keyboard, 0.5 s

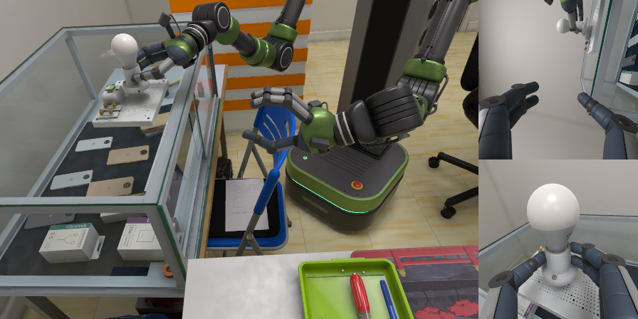R -258 342 668, -89 26 -37, -38 0 93, 32, tips 0 -25 145, 12 24 147, -12 25 147. L 10 340 463, -97 -22 11, -22 97 0, 59, tips 0 39 145, 12 -38 147, -12 -38 147. Camera 1303, -4 69 72, 100 6 0

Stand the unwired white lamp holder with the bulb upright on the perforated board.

R> f19 w1 x15
